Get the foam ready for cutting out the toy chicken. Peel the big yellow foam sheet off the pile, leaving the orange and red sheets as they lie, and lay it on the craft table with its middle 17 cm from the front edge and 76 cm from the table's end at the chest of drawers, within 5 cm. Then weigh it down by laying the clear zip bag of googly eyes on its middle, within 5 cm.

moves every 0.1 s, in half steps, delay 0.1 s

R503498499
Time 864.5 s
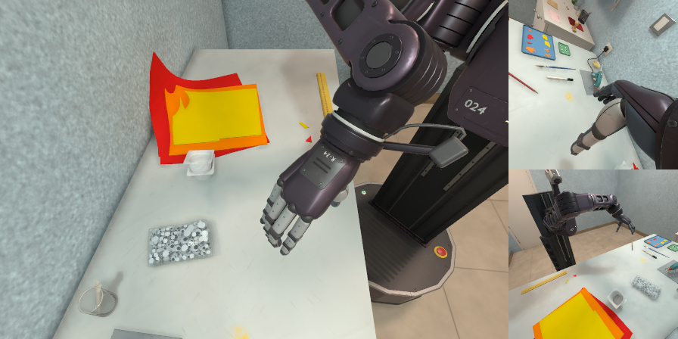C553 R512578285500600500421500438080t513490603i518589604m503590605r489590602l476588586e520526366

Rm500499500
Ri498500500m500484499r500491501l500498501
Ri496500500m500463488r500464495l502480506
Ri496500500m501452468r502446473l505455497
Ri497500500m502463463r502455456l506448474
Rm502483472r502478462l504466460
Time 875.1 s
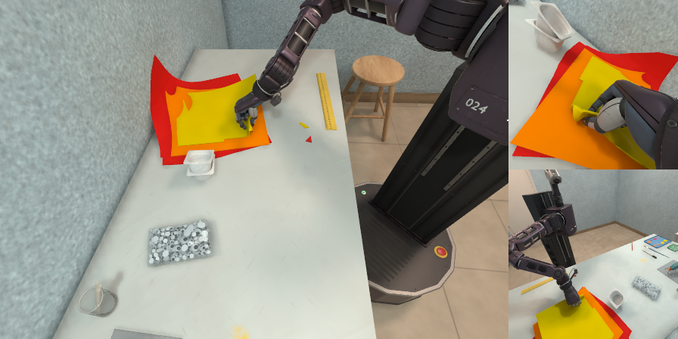C553 R483637395497599487400497505000t513529604i514544604m506536561r492534554l482533549e549564444

Rt500507498i500497499
Rt502521491i503484492m500500499r499500499l500500499
Rt505535480i507472481m500500497r500500498l501500498
Rt506539474i508468474
R500508500m500500497r500500498l501501498
Ri508468475m500500497r500500498l500500498
Rr500500498
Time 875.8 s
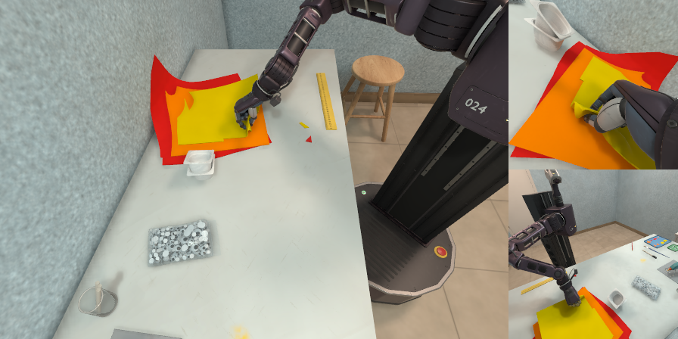C553 R483638395497599487400497505000t514534603i514543603m506537558r492534552l483533546e549564444

Rm500500497r500500498l500500498
Rr500500498
Rm500500498r500500498l500501498
Rm500500498r500501498
hold
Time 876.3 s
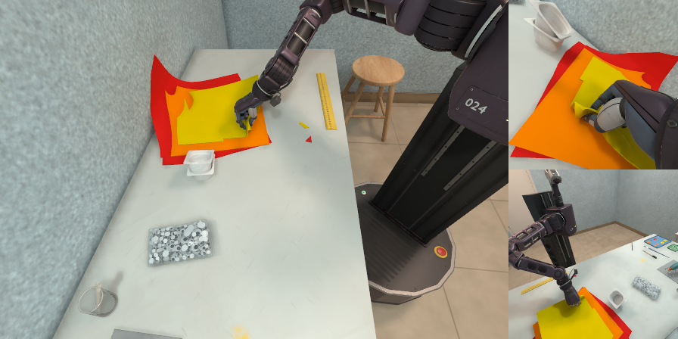C553 R483638395496599487400497505000t514534603i514543603m506537555r492534549l482534544e549564444

Rm500500498l500501499
Rr499501499
hold
hold
Rr500501500
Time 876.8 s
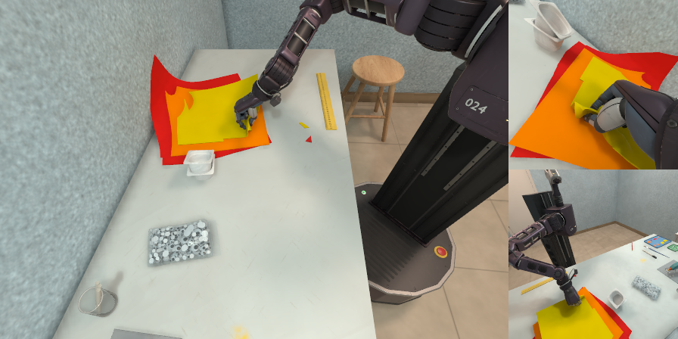C553 R483638395496599487400497505000t514534603i514543603m506538553r491535547l482535543e549564444

hold
hold
hold
hold
hold
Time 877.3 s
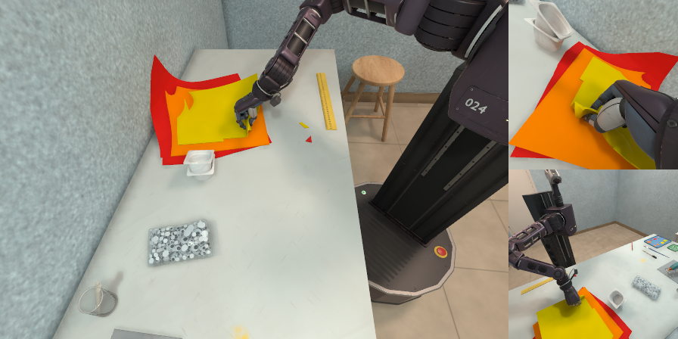C553 R483638395496599487400497505000t514534603i514543603m506538553r492536547l482535543e549564444

hold
hold
hold
hold
hold
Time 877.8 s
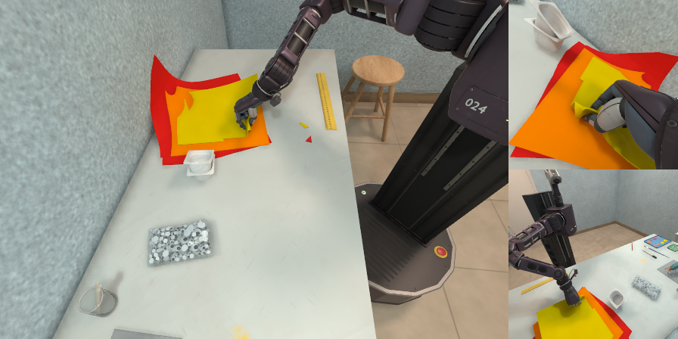C553 R483638395496599487400497505000t514534603i514543603m506538553r492536547l482535543e549564444

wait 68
R499498497500500500500
R500490500
R500482500501500498500t505535476
R499474502
R497468503501500498500
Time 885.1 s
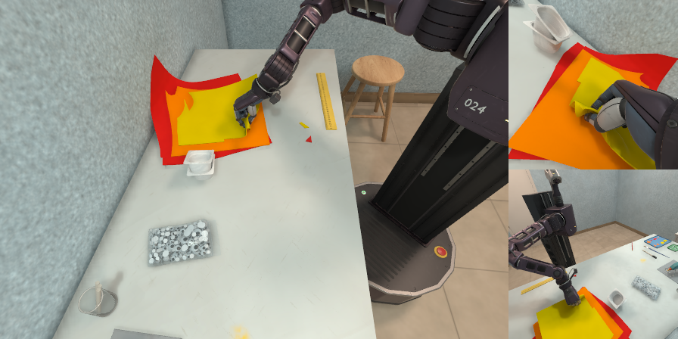C553 R483635395497599488400498505000t514535602i515542602m506538553r492536547l482535543e550564445

R490458509501502494500
R486452511499502487500
R485450513498500484500
R486456511499500487500
R492472508i508468475
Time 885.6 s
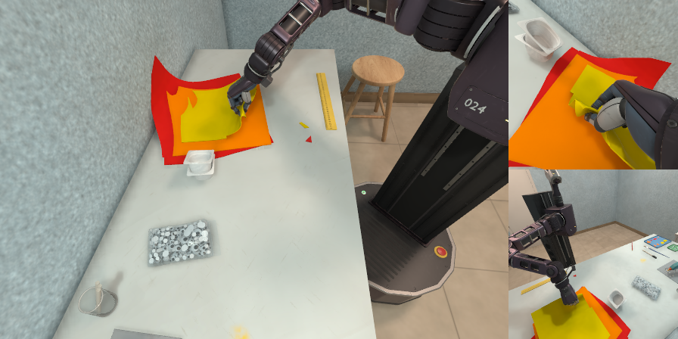C553 R480625398505599487400506506000t514535602i514542603m506538553r492536547l482535543e551563446

hold
R501498498
hold
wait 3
R501496498
R501486498e502492501
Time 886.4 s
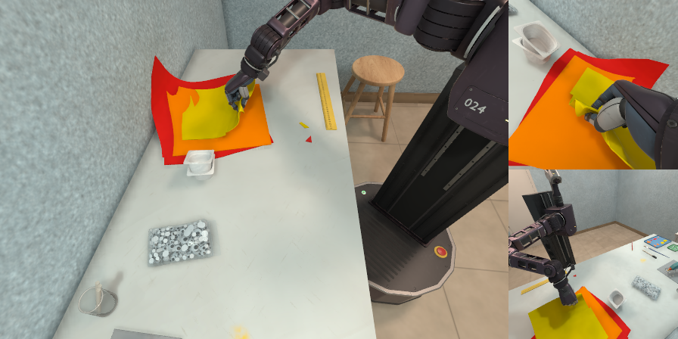C553 R480622399507599487400508506000t514535602i514542603m506538553r492536547l482535543e551563446

R501474498e500478500
R501462498e500464500
R501452498e500458500
R501446498e502458501
R501450498e502458501
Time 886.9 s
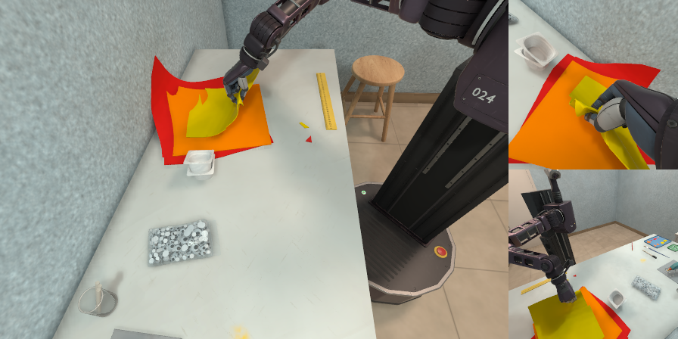C553 R480614399507599487400508506000t514535602i514542603m506538553r492536547l482535543e551557446

R501456498e500456500
R501456498e500454500
R501456498e500454500
R501450498e500452500
R501448498e500450500
